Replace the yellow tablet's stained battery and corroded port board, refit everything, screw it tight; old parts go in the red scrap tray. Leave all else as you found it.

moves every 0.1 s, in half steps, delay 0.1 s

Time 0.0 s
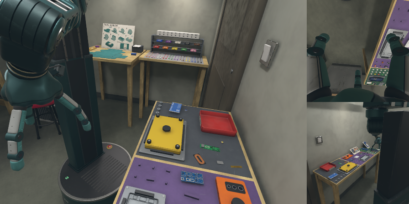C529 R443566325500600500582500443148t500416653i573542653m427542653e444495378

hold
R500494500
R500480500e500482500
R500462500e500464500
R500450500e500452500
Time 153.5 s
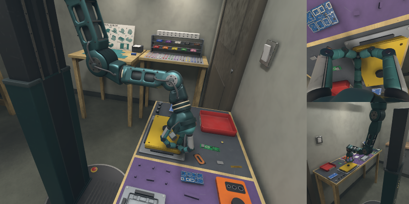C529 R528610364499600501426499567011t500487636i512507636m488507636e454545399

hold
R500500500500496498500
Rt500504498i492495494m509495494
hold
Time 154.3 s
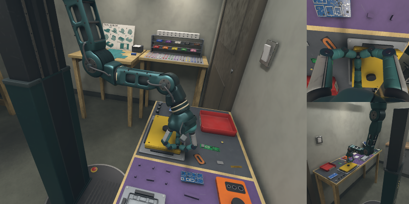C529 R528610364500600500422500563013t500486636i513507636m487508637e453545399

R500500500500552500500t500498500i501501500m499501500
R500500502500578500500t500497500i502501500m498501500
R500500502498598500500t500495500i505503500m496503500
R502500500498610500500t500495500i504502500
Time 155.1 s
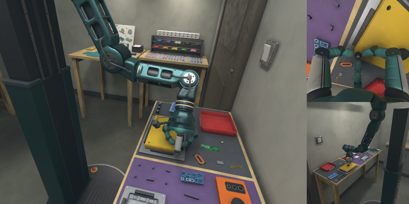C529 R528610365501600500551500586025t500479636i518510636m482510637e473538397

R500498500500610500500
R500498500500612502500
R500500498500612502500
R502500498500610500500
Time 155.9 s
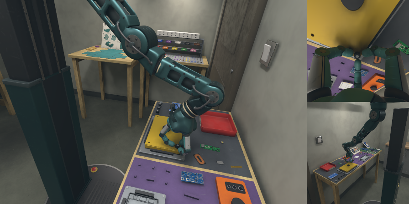C529 R528610364500600500585500447025t500479636i518510636m482510637e490523382

R500500500500612500500
R500500500500610500500
R498500500500610500500
R498500500500610500500
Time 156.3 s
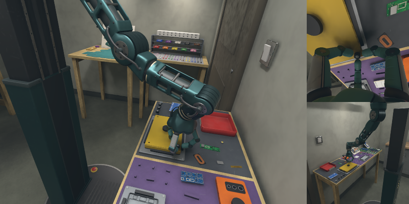C529 R528610364500600499531500405025t500479636i518510636m482510637e481530380

R498500500502612498500
R498500500502612498500
R498502500500610500500
R498502500500610500500
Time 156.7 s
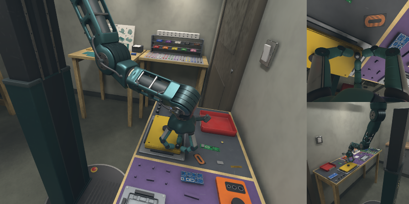C529 R528610364499600500445500417025t500479636i518510636m482510637e467539385

R498500502500610500500
R498500502500612500500
R500500502498610500500
R500500500498604498500
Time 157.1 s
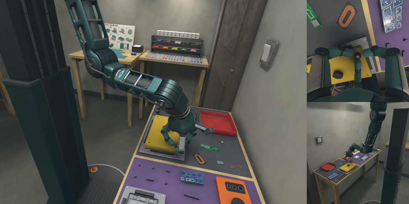C529 R528610364499600500404499472025t500479636i518510636m482510637e456544394

R500500500500598498500
R502500502500570498500
R502500502500532498500
hold
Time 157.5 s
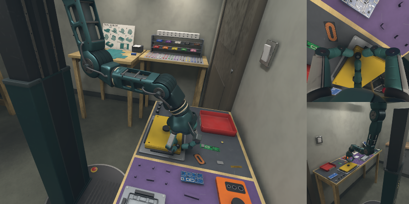C529 R528610364501600500402501521025t500479636i518510636m482510637e452545398

hold
R500500500t500501501m501499500
Rt500505501i496498501m505497500
Ri496498500
Rt500505500i496498500m505497500
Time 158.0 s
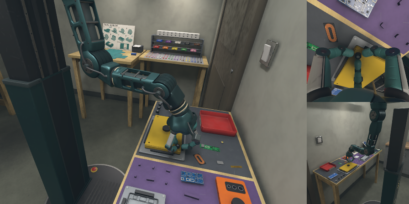C529 R528610364501600500402501521020t500482637i516509637m484509637e452546398

Rt500504500i495497500m505497500
Rt500504500m500500499
Rt500500499i499499499m502499498
Rt500503497i495497495m507496495
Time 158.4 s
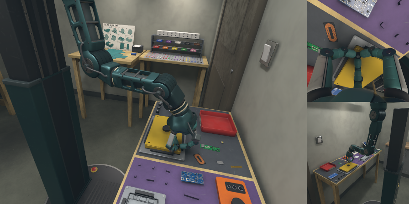C529 R528610364501600500402501521013t500486637i513507637m486508637e452546398

Rt500506495i491495493m511494493
R500500500500472502500
R500500500500432502500
R500500498500404500500
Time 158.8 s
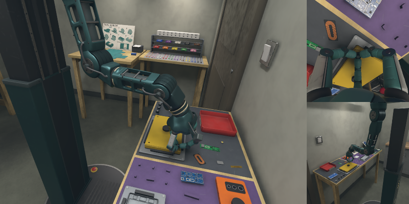C529 R528610365499600500400499499011t500487636i512507636m488507636e454545396

R500500498500390500500t500506496i490495493m510494493
R500500498500384500500t500507495i489494492m512493491
R500500498502384500500t500508495i488493491m513492491
R502498498502384500500
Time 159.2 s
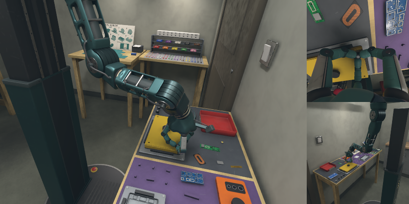C529 R528610365500600500439500421011t500487636i512507636m488507636e462541388

R502498498500382500500
R502500498500382500500
R502500498500384500500
R502500500500384502500
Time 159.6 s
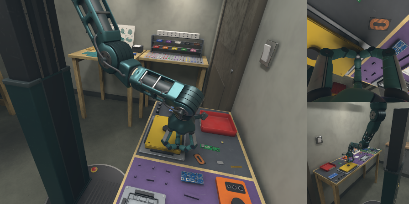C529 R528610364501600500508500400011t500487636i512507636m488507636e476533381

R502500500498382502500
R502500500498382502500
R502498500500382502500
R500498500500382500500
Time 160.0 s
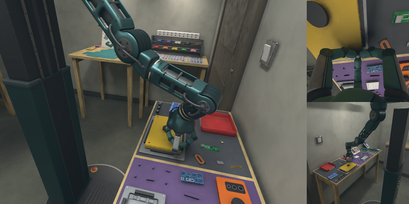C529 R528610364500600501579500439011t500487636i512507636m488507637e489524380

R502500500498382500500
R502500500496382501500
R502500500498382500500
R502500500498382500500
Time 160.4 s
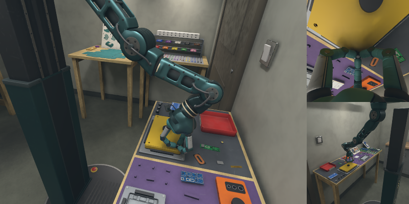C529 R528610364500600501598499518011t500487636i512507636m488507637e488527388

R502500502498382500500
R500500502498382498500
R500500500498382498500
R500500500498382498500
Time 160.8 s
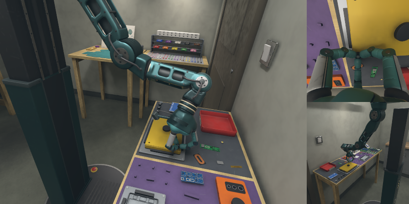C529 R528610364500600502553499585011t500487636i512507636m488507637e475537396

R500500500496382499500
R500500500498382498500
R500500500498382498500
R500500500498386498500
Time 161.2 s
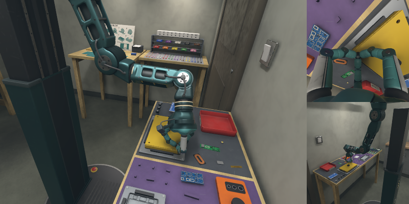C529 R528610365499600501472498596010t500487636i512507636m488507637e461543399

R500500500499392496500
R500498500499406496500
R500494500499440496500
R500488498
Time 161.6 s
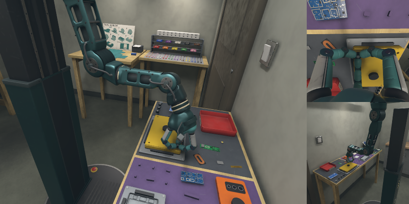C529 R528609365500600500421500561010t500487636i512507636m488507637e453545399

R500484500t500506496i489494492m511493491
R500482500t500504497i491495493m509495493
R500488500
hold
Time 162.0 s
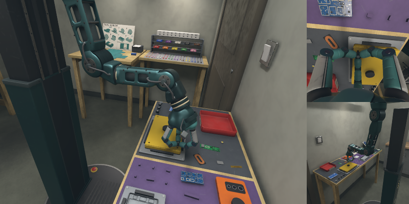C529 R528606365500600500420500559011t500487636i512507636m488507637e453546400

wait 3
R502498500
hold
R502500500
hold
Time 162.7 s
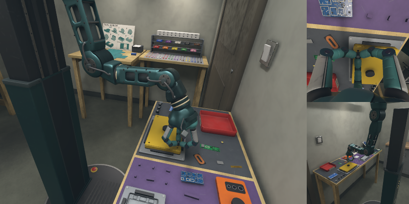C529 R528606364500600500420500559011t500487636i512507636m488507637e453546399

hold
hold
R498484517500498500500
R495472540500494500500
R491478572498490500500
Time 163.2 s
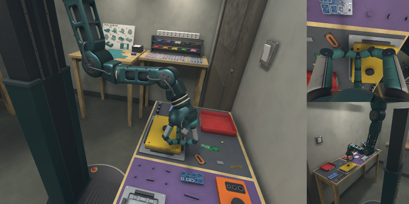C529 R528602370501600500418500557011t500487636i512507636m488507637e451546401

R489492597500486500500
R488500609500486502500
R486502612500486502500m510494492
R488502611500486500500t500504498m509494493
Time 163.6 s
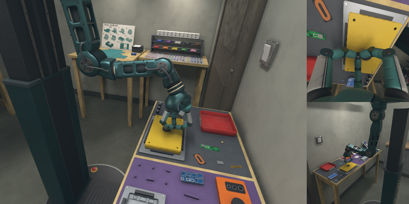C529 R525602392500600499413500549011t500487636i512507636m488507636e445547406

R488500609502484500500t500505497i490495492m511494492
R488500609502484500500t500506496i488494491m512493491
R488500611502486500500t500507496i487493490m513492490
R488500611502486502500t500506497i489494492m511493492
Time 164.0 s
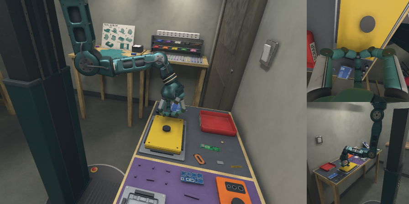C529 R523602413501600499408501540011t500487636i512507636m488507636e442547408

R488500611502486502500t500507496i488494490m512493490
R488500611502486500500i487493490m513492490
R488500611500484500500t500504498i491495493m509494493
R488500611500484502500t500505497i490495492m511494492
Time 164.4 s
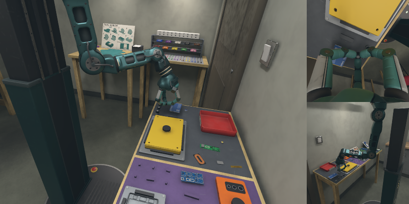C529 R520602436500600499405501530011t500487636i512507636m488507636e444547411

R488502609502486502500t500504498i491495493m509494493
R489516597502488500500t500505497m510494492
R492530582502488500500t500504497m509494493
R496536548t500505497i490495493m510494492
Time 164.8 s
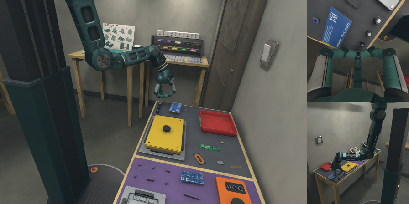C529 R518605456500600499402501521011t500487636i512507636m488507636e450546418

R498534517i489494491m511493491
R498522500i490495492m510494492
R500508498t500504498i491495493m509494493
hold
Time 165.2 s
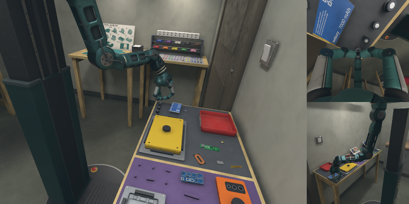C529 R518610459500600500402500520011t500487636i512507636m488507636e450545419

hold
R500512500
R500522500
R500524500
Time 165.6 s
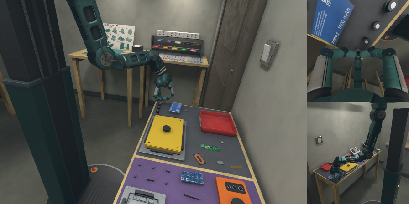C529 R518613459500600500402500520011t500487636i512507636m488507636e451545420

R500520500
hold
hold
R500502500t500505497i490495493m510494493
